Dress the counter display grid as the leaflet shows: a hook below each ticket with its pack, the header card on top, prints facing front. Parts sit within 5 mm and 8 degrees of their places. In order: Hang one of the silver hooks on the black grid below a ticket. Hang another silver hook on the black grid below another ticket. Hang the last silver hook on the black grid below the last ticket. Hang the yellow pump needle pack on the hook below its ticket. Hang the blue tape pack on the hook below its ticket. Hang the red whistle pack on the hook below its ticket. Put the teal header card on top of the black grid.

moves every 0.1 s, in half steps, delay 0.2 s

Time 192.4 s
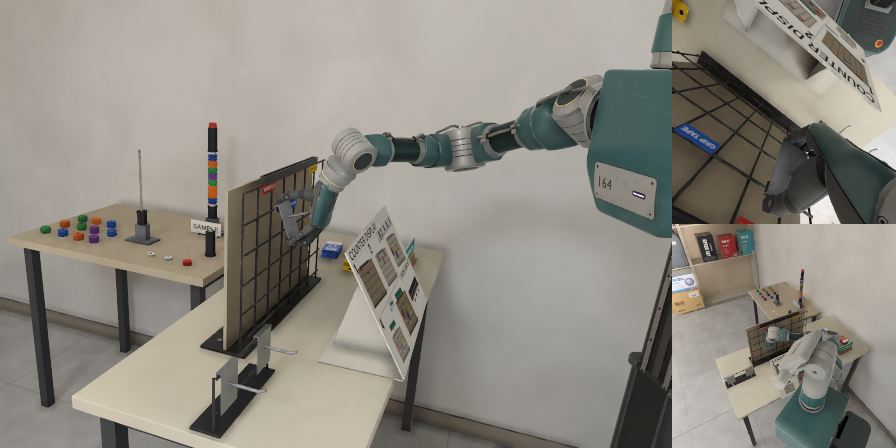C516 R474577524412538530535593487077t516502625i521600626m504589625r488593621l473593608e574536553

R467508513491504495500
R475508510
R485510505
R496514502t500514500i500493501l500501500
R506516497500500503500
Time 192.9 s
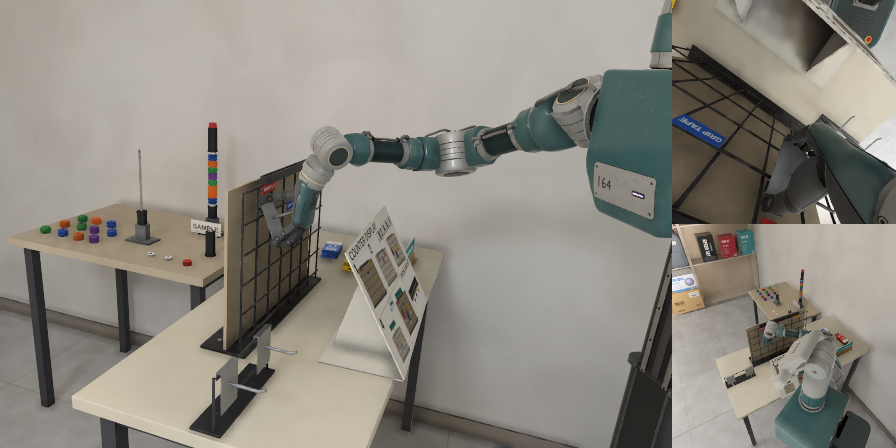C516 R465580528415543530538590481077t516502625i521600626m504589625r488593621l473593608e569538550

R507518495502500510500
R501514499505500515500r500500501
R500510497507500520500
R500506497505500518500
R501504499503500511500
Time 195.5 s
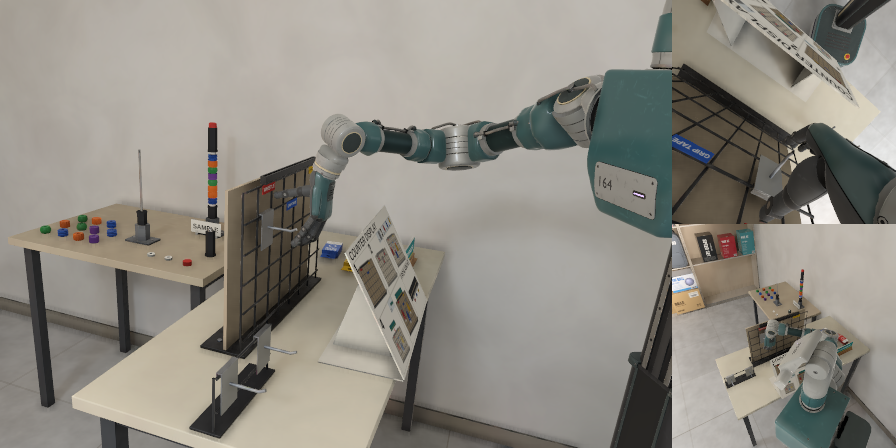C516 R477574520422557526551582473092t515492624i521597627m504602625r487602622l472600605e570535551

R511542405487518515500
R520556407492516517500i500504499
R530564414497516519500
R536568419499514518500
R540572426502512515500
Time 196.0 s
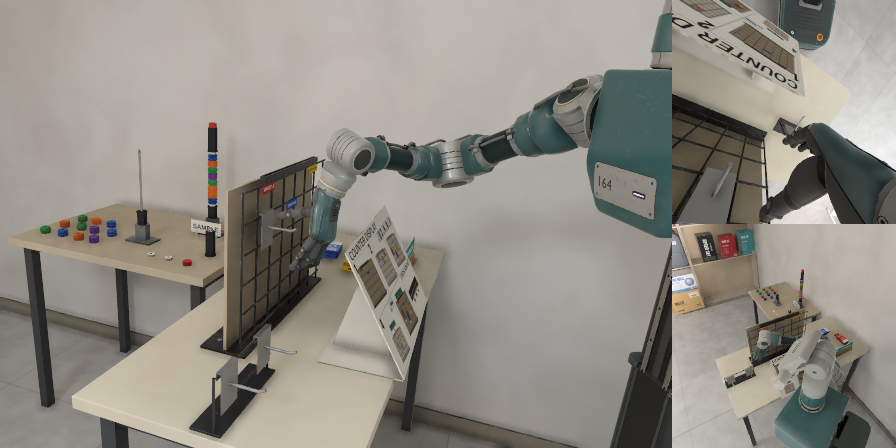C516 R481584497420551532536583458093t515492624i521601626m504602625r487602622l472600605e567546544

R544578434508510515500e516562458
R545582438513508515500
R547584443516508515500
R539588449522508517500
R530594452533504520500
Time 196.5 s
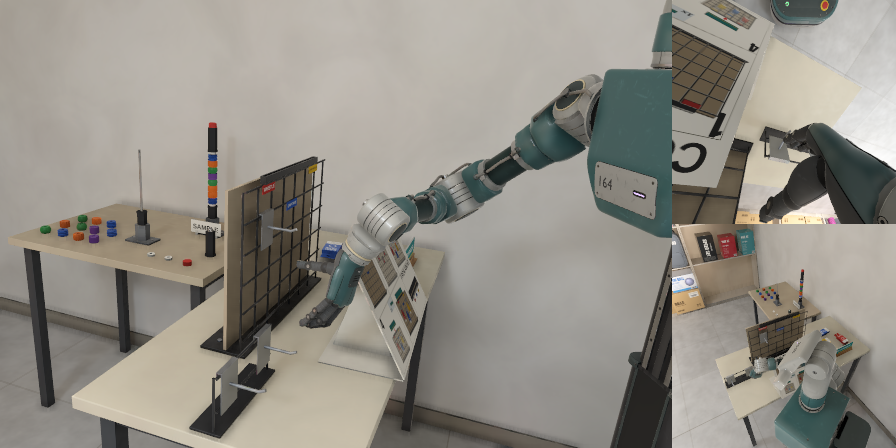C516 R492605479418536544520590462094t515492624i521602626m504602625r487602622l472600605e571563531

R514586458538500521500
R490568469539498519500
R472544483535496515500
R471524490526496510500
R481510497514498505500
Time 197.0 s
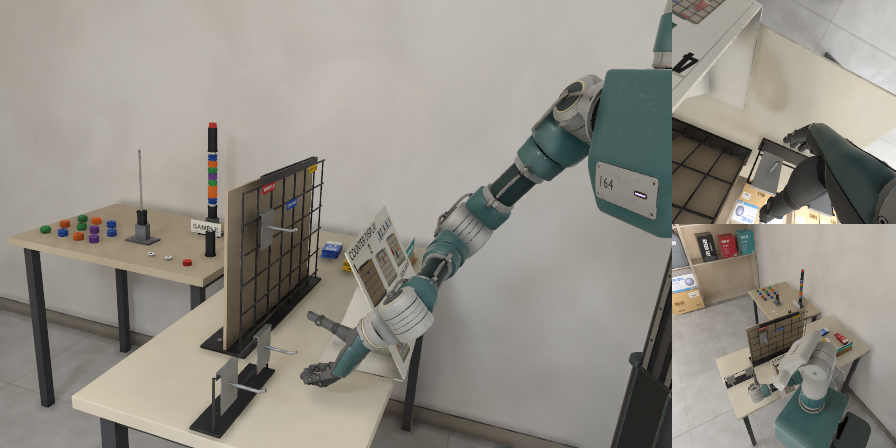C516 R493624470414506551503600494094t515492624i521602626m504602625r487602622l472600605e570574512

R493500499506498503500
R500498500
hold
hold
hold
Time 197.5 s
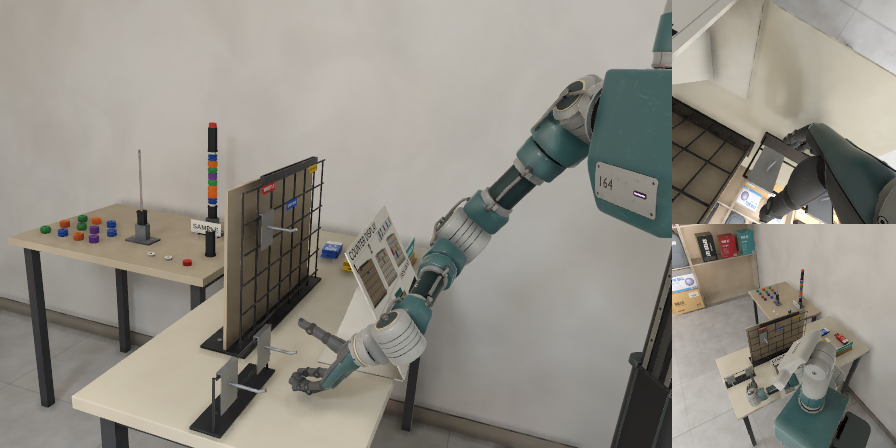C516 R490625470414500550500600500094t515492624i521602626m504602625r487602622l472600605e569574509

R485504508
R468512517
R454516523
R450518525499500501500
R452516526
R457514526
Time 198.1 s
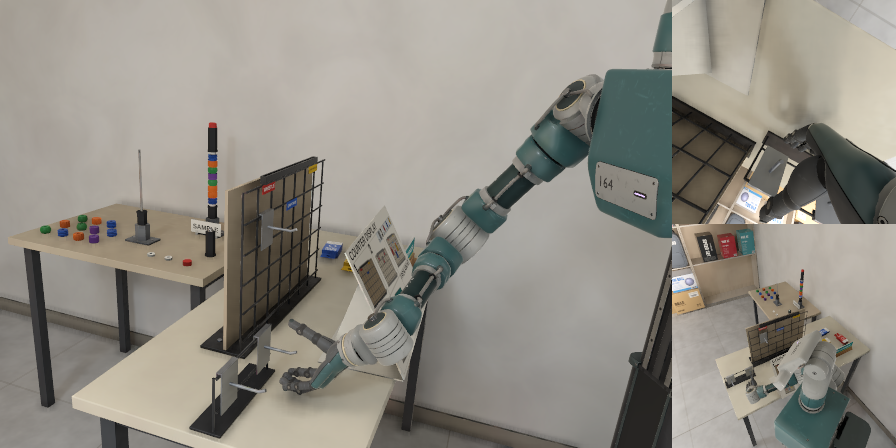C516 R482628474414500550500600500094t515492624i521602626m504602625r487602622l472600605e566573508

R466508520
R475504513
R481500509
R483498509
R492498506
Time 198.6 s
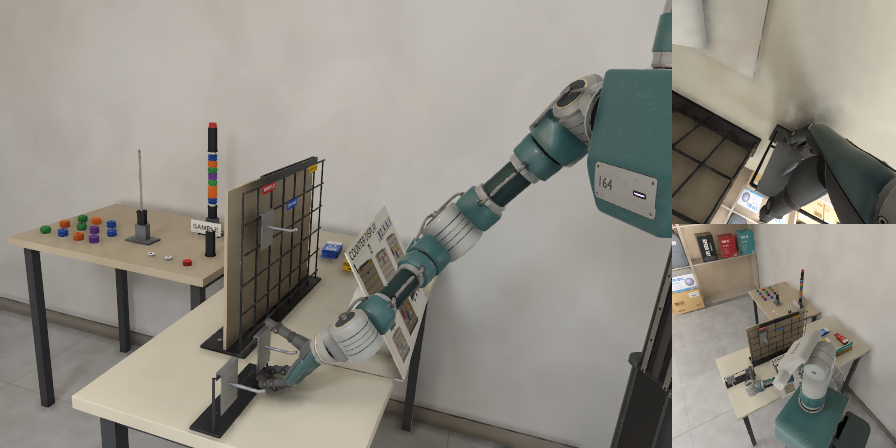C516 R472631479414500550499600500094t515492624i521602626m504602625r487602622l472600605e562571506

hold
hold
R501498499499500501500t500502500m500498500r500497500l500497501
R501500499t500505500i500494500m500495500r500495500l500496502
Ri500492500r500495500l500497502
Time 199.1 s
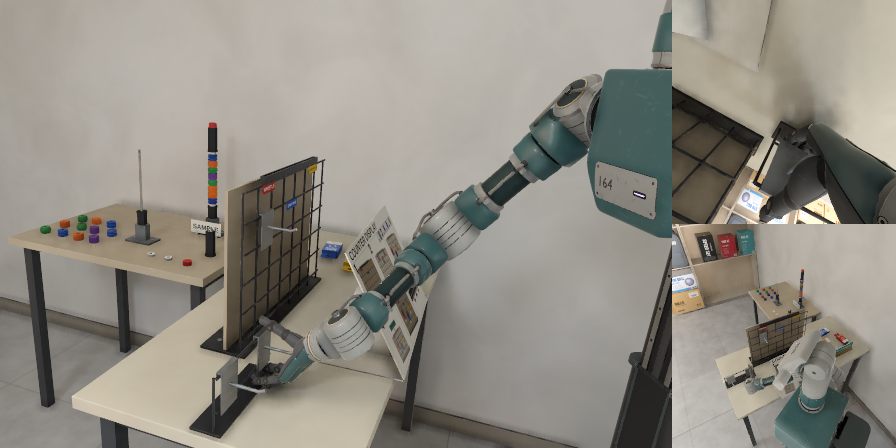C516 R470631481414500550499600499093t515493624i521602626m504601625r487601622l472599605e562571506

Rt500504500i500497499m500495500r500495500
Ri500503500m500501500
Rt500505501i500501501m500501500
Rt500511501i500494501m500496500
Rm500495500
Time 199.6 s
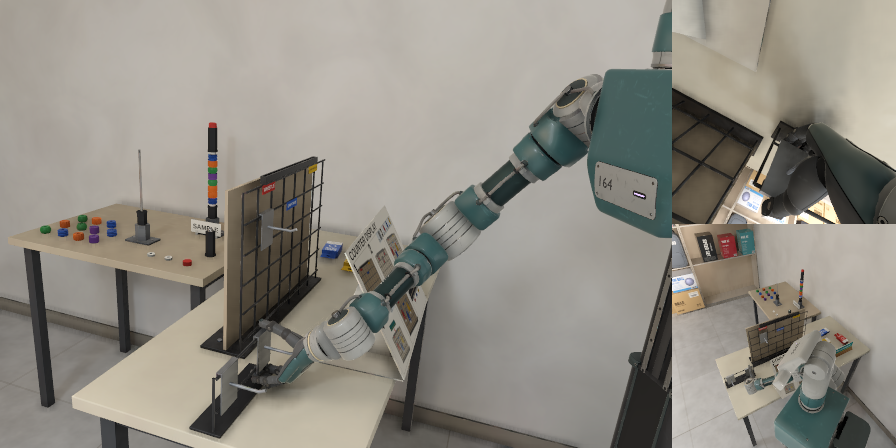C516 R470631481414500550499600499083t515499625i521598626m504597625r488594621l472595607e562571506

R501498496t500509500r500497500l500497501
R496498483r500496500
R493500469i500495500m500499500l500497501
R491500462r500498500l500498501
R493500466497500500500t500506500i500497500
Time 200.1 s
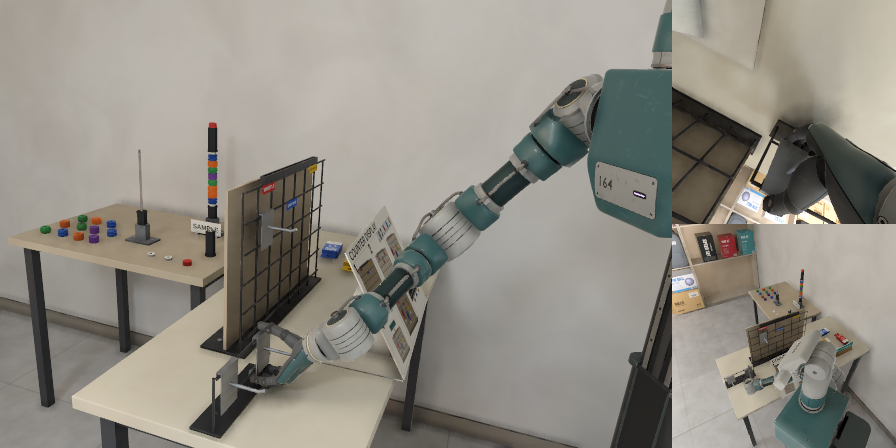C516 R469631478414499550499600499076t515502625i521595626m504592625r488591621l472592608e561571503

R496500480t500504501i500498501
R501500493500500500500t500503500i499499500m500501500
Rt500502500i499500500
Rt500505500i499499500
Rt500503500i500499500
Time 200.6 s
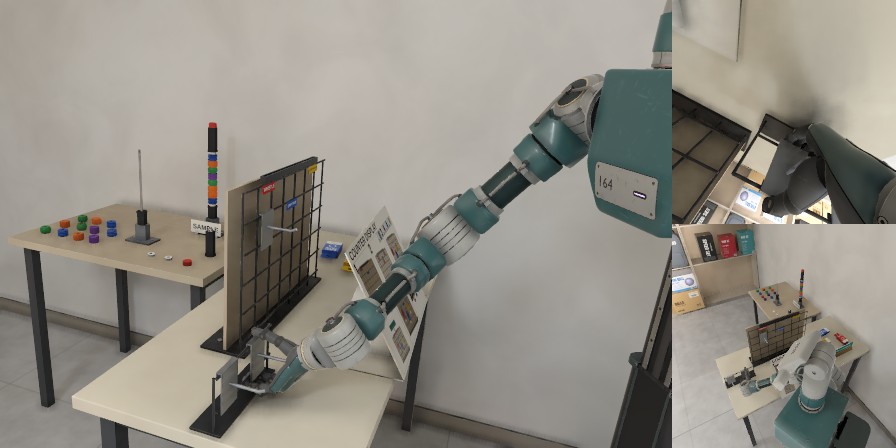C516 R468631473414500550499600498078t515501624i521595625m504592625r488590621l472591609e559571499

Rt500501500i500499500
Rt500499500i500501500r500501500
Rt500499500m500501500r500502500l500502499
Rt500498500i500502500m500502500r500503500
Rt500498500i500503500m500503500r500503500l500503499
Rt500495500i500506500m500507500r500507500l500506498
Rt500494500i500504500m500507500r500509500l500508496
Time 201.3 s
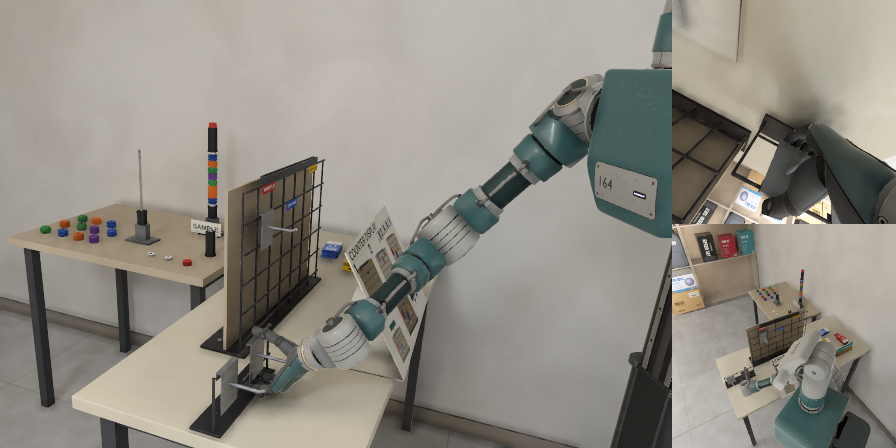C516 R468632473414500550499600498083t515498624i521598625m504594625r488593621l472594608e559571499

hold
hold
R503498500500498500500r500501500
R507498501500490500500
R510500501500482500500
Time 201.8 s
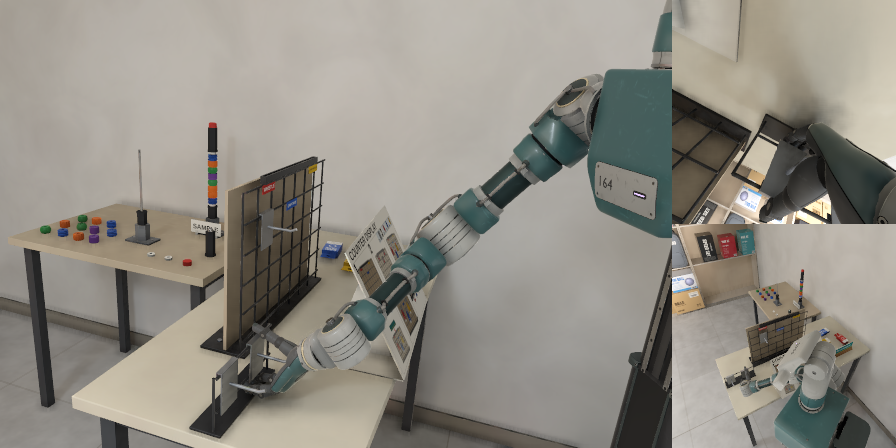C516 R468631473413500550499600498094t515492624i521602625m504601626r487602622l473598606e560571500

R509500502501476501500
R504498504503474500500
R496498504501480499500
R492500503500490500500
R494500500
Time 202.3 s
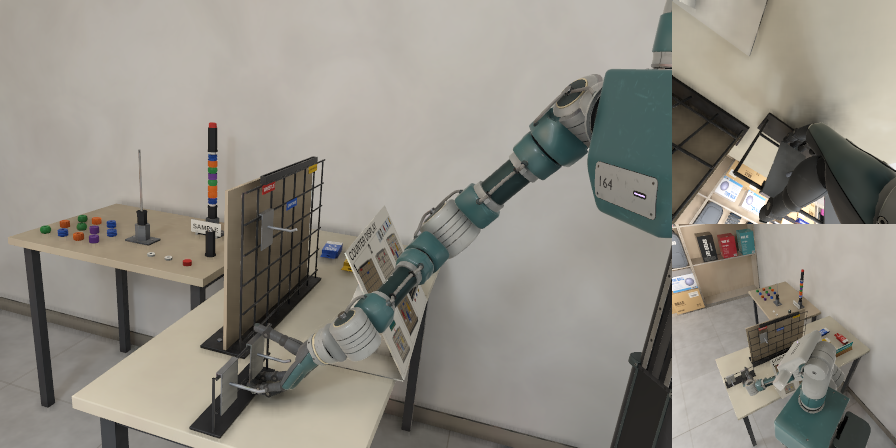C516 R469632474405500532500600499094t515492624i521602625m504601626r487602622l473598606e562570509

R499498499
hold
Rm500502500
Rt500503500i500497500m500498500r500497500l500496502
Rt500509500i500491500m500492500r500491500l500494503
Rt500512500i500488500m500489500r500488500
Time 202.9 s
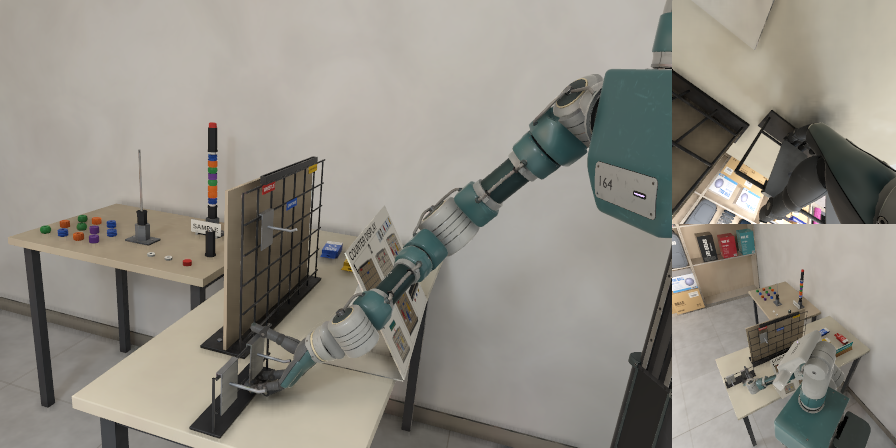C516 R467632474405500531499600499092t515493624i521600625m504601626r487601622l473597606e562570509

Rt500511500i500489500m500489500r500489500l500496502
Rt500502501i500501501m500502500r500498500l499500500
Rt500508502i500500501m500504500l500501500
Rt500515501i500495501m500502500
Ri500492501r500498500
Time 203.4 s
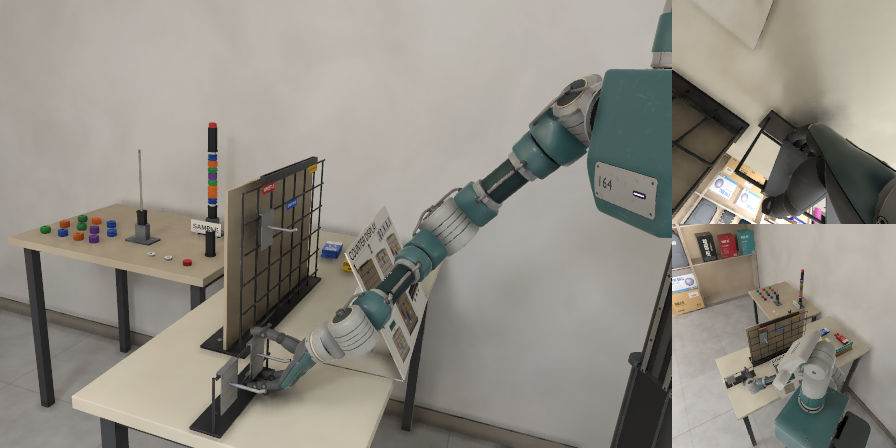C516 R467632474405500531499600499078t515500625i521594626m504594626r487592622l472592608e562570509

R501500499500500497500t500514500i500491500m500498499l500499500
R504498498497500489500
R510494498493500478500m500499500
R513492498488500465500t500515501i500494501r500497500
R513490495487500458500
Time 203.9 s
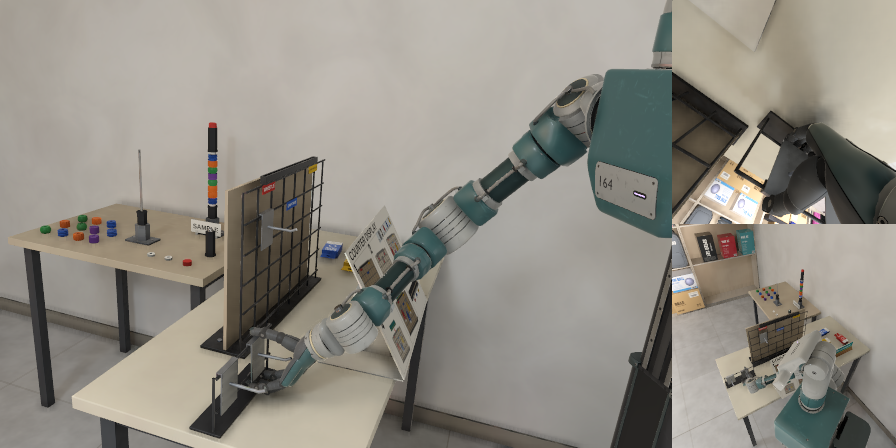C516 R468631474405509531508600496074t515502625i521592625m504592625r487591621l472592608e561568511

R511488494488498462500
R507486495490498472500
R501478499494500483500i499491501
R500466500
R513454495
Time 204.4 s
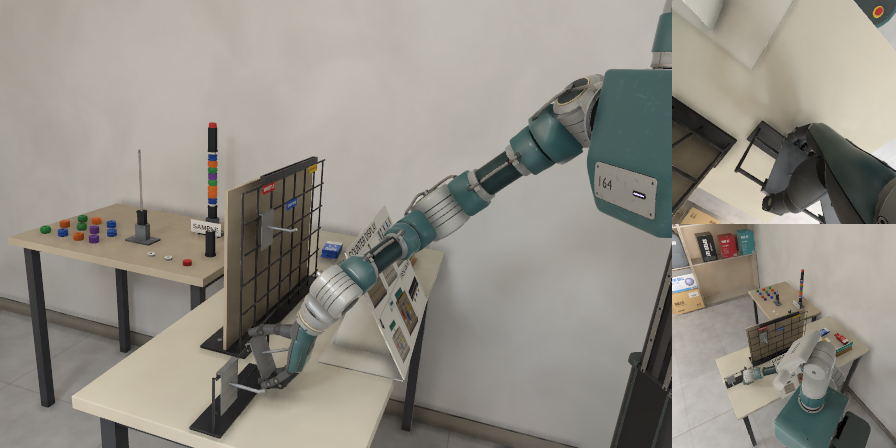C516 R470629473412538528536592487074t516503625i521593625m504591625r487592621l472592608e557563515

R527442492
R529424494501496499500
R526408502501490499500t499513500i500491501l501499501
R520398510503488497500
R519394517501488496500
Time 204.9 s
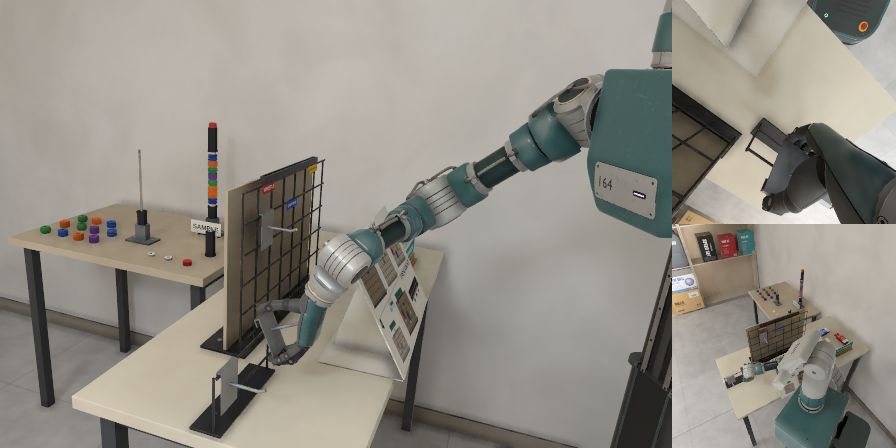C516 R475612473412540525538592488074t515503625i521593625m504591625r487591621l472592608e557558523

R520392523501490496500
R523396531503490497500
R523400540501490499500
R525406550501492499500
R526414561501494499500
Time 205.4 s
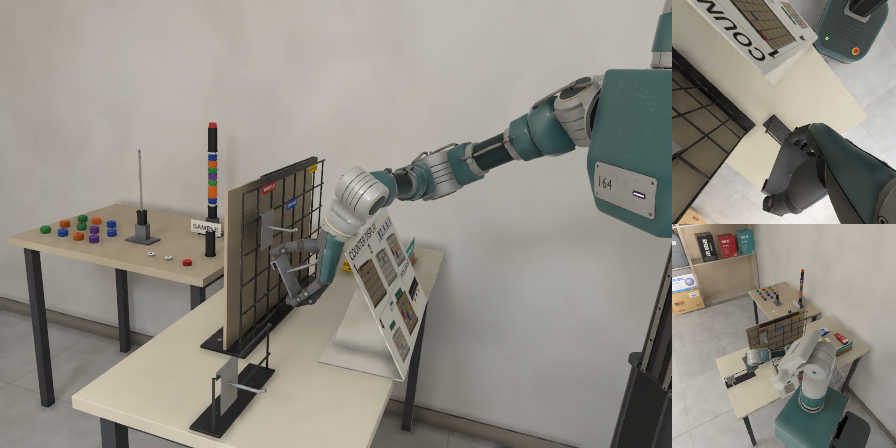C516 R480584480411542516542591494074t515502625i521593625m504591625r487591621l472592608e558545537

R525422571
R524438584
R521456592
R517478600501502501500
R513496601500504503500
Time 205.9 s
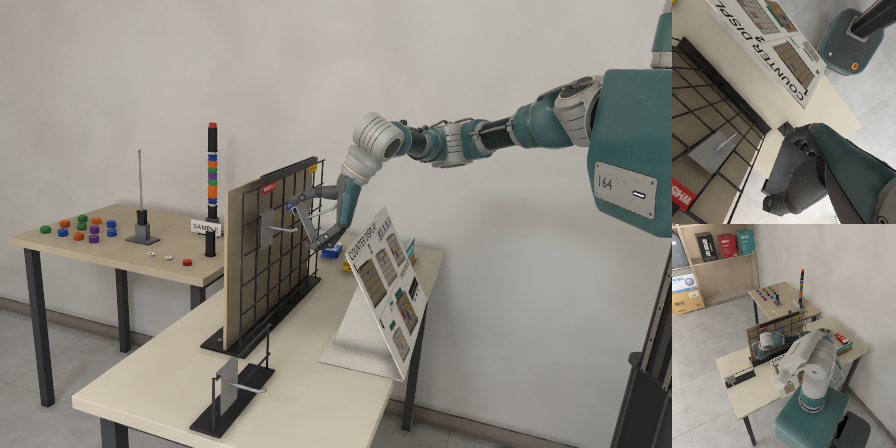C516 R486566501411543513543590495074t515502625i521593625m504591625r487591621l472592608e570530553

R509516600500506503500
R506532597500508503500
R502544593502510504500
R499550591500510503500
R497558587500510503500
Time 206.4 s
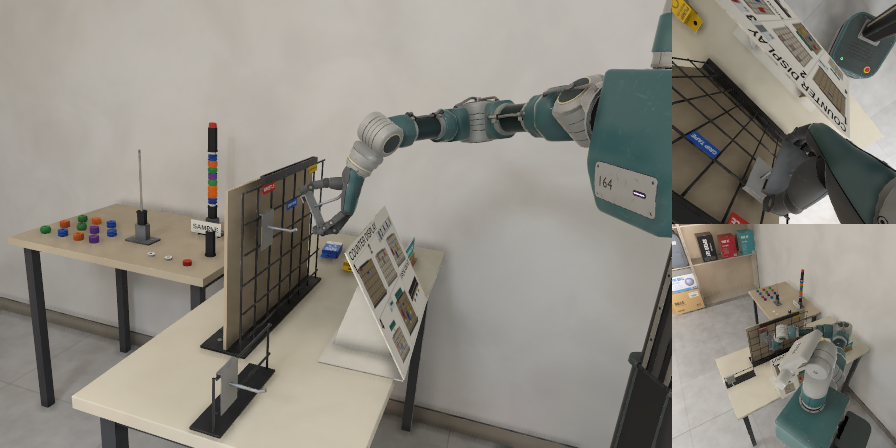C516 R488572529410540519540592493074t515502625i521593625m504591625r487591621l472592608e586517563

R495562582499510504500
R495562574500510503500
R495558565500510503500
R497546548500506503500t500513500l502500500
R499530531500504503500
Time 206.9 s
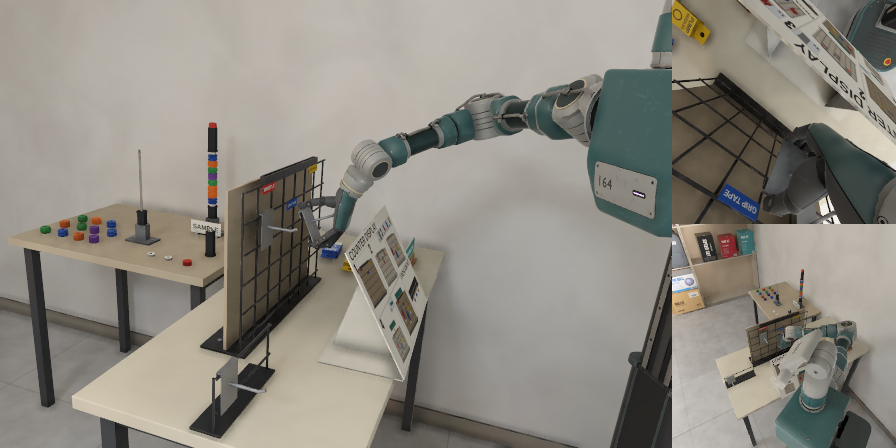C516 R486589551412538527536593489074t515502625i521593625m504591625r487591621l472592608e589517564

R501512514
hold
hold
R503498497
R499498499
R486502503499502499500
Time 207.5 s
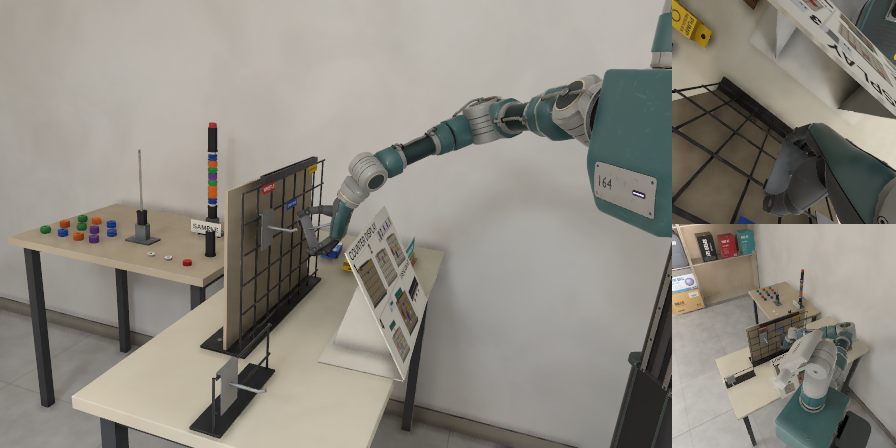C516 R485593556412537529535593488074t515502625i521593625m504591625r487591621l473592608e589518564

R472504510497504497500
R464506513497504497500
R465506512
R475508507499500499500
R485510505
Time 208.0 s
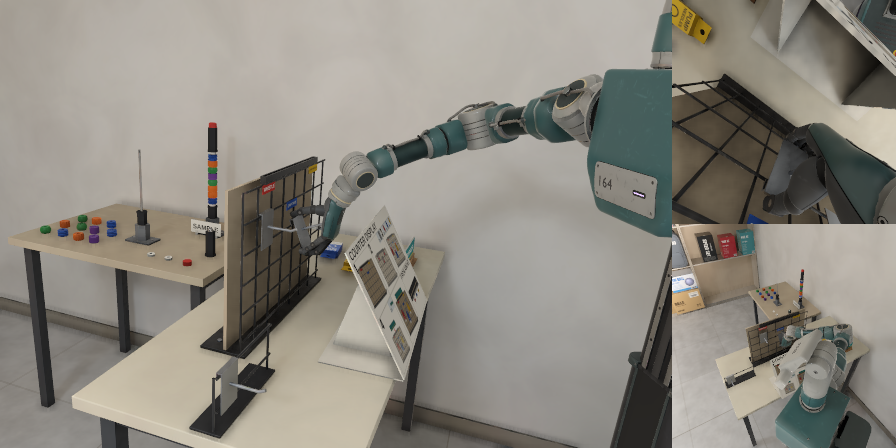C516 R479595558413539530536592486074t515502625i521593625m504591625r487591621l473592608e584524561

R497514500
R506516497501502501500
R506516497505502510500
R501514499506500517500
R501512499507500520500
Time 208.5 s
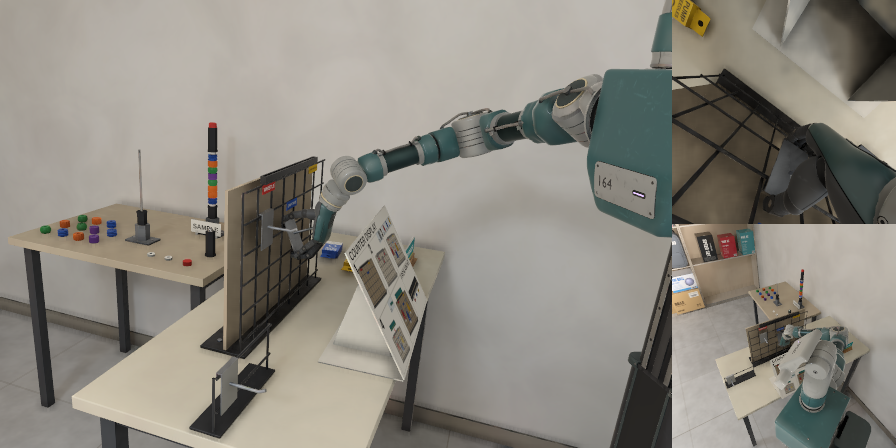C516 R476599559413538531536592486074t515502625i521593625m504591625r487591621l473592608e583527560

R501508499505500518500
Rt501513501l500499500
hold
R503498497500500500500
hold
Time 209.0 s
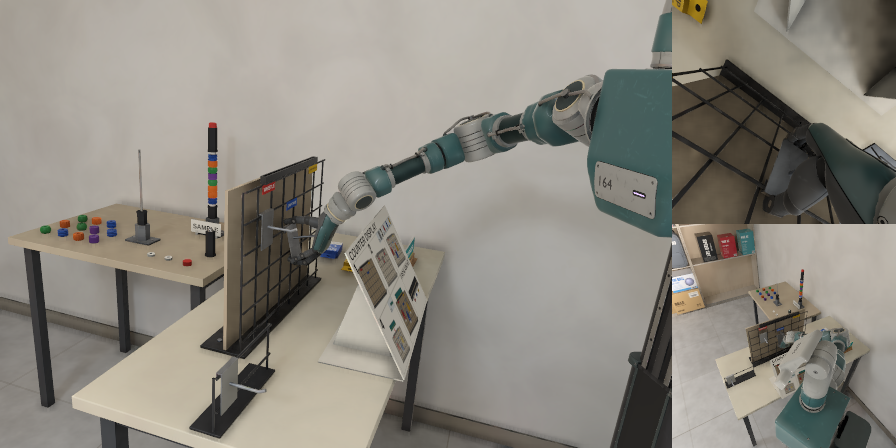C516 R476601559409525532523597490075t515502625i521593626m504591625r487591621l472592608e585528560

Rt501510501i499494501l501499501
Rt500503500i500498500r500499500l501500500
Rt500499500i500501500m500501500r500501500l500501500
Rt500499500i500501500m500502500r500502500
Rt500499500i500502500m500503500r500502500
Rt500498500i500502500m500503500r500503500l500502499
Rt500494500i500505500m500507500r500507500l500506497
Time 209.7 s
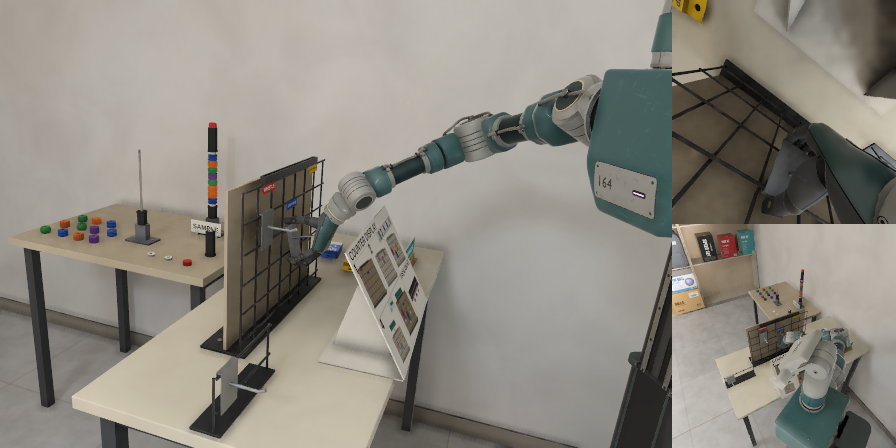C516 R476601559409525532523597490079t515499625i521595625m504593625r487593621l472593608e585528560

Rt500494500i500505500m500508500r500509500l500508496
Ri500504500l500509496
Rt500499500
R506498497t500499500l499504498
R521492492497500492500
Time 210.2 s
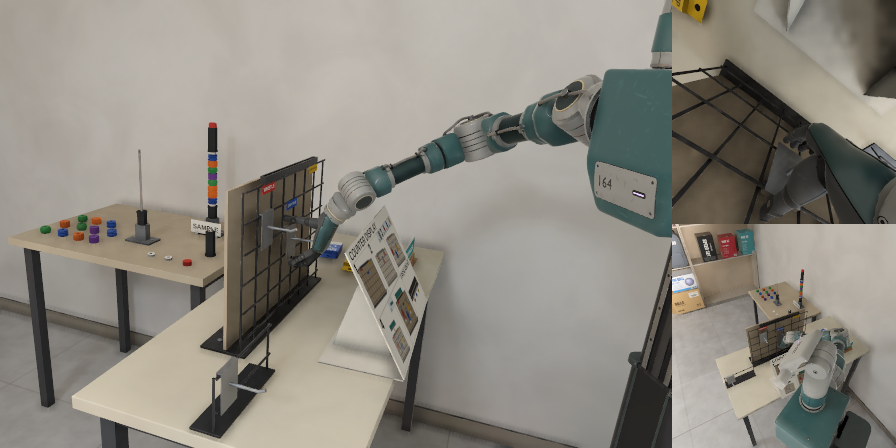C516 R476601559409525532523597490094t515493625i521602625m504602625r487602621l473601604e585528560

R539482487493500480500
R552458485491500468500
R553436480487498461500
R542420465485498462500
R529414448487498469500
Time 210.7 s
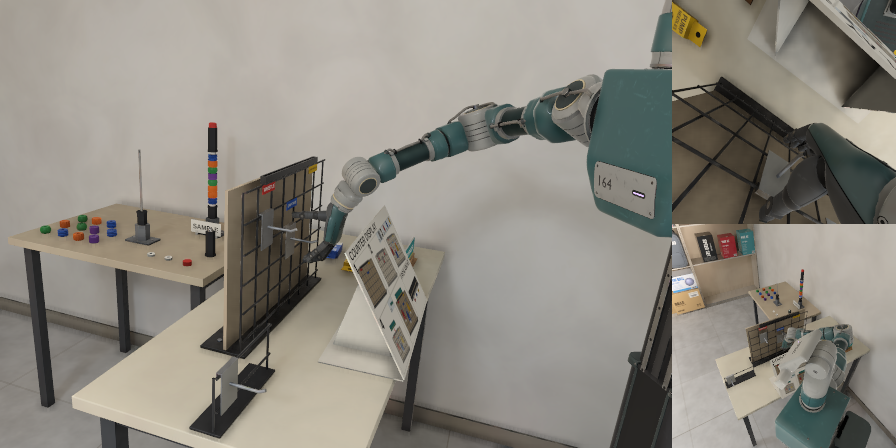C516 R485593556416546529542589484094t515492624i521602625m504602625r487603621l472601604e587519563

R512420430489496482500
R500428416491496495500
R496438407493496502500
R495444404493498505500
R498454401493498505500
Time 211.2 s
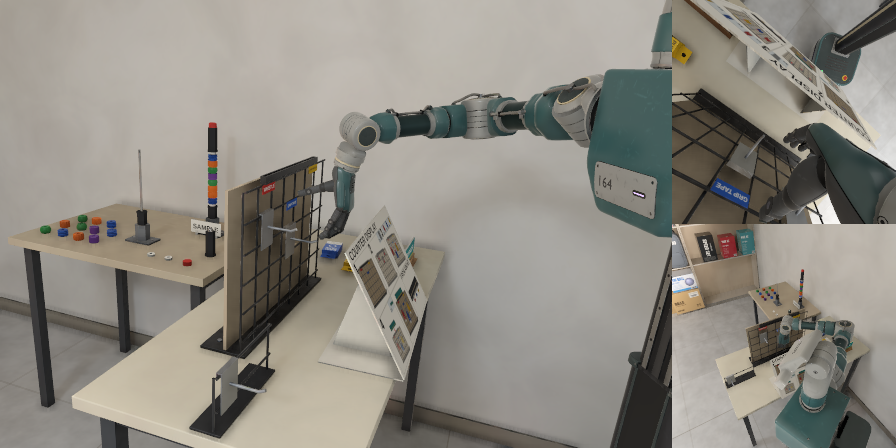C516 R488574537422559521555580477094t515492624i521602625m504602625r487603621l472601604e584518563

R499462400493498505500
R501476395495496506500e456522477
R502488391495496506500e456528474
R503504392495498506500
R506520395496500507500
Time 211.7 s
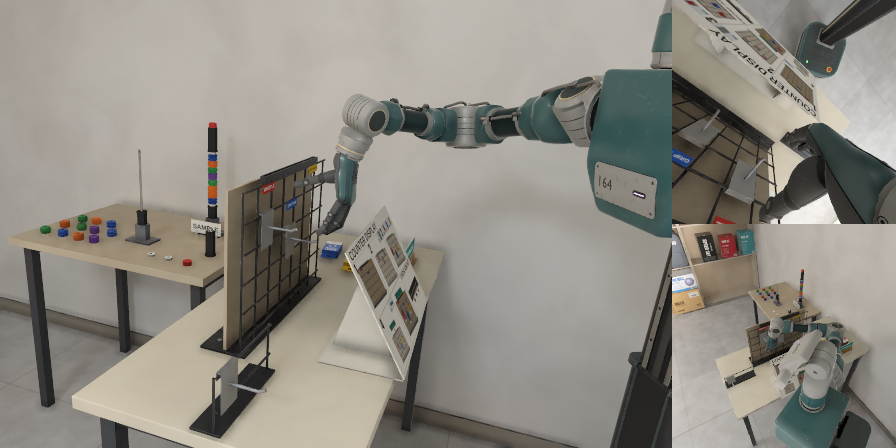C516 R488566510419557516552581474094t515492624i521602625m504602625r487603621l472601604e574524557

R508538399496500510500
R508550402496498510500
R507560409499498510500
R509570413501500511500
R508576420502502513500
